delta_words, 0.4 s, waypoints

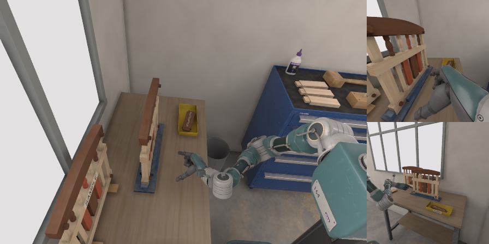R 58 814 568, -74 65 20, 4 -25 97, 71, tips 15 -12 123, 15 106 124, 6 43 74, -10 40 65, -22 40 59. Base. Camera 951, 6 70 71, 100 -9 0

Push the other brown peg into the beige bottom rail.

R right 1 up 2 tipaway 0t500500500i500500500m500500500r500500500l501499501 B500500500
